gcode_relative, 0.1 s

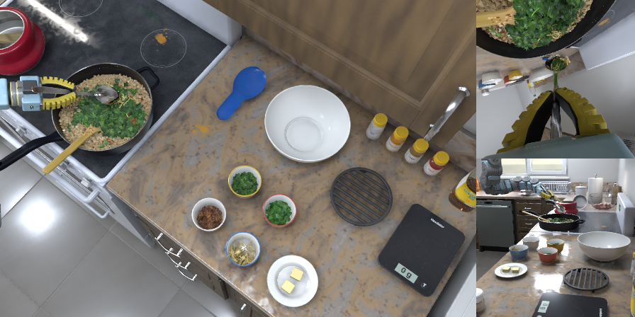R 3 380 213, 69 64 -34, -65 76 10, 3. Base. Camera 738 8 1375, -20 33 -92, 87 48 -1

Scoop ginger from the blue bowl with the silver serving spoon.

G91 G1 X-1.5 Y0.7 Z-0.2 A-1.4 B-1.9 C0.9 S0.0
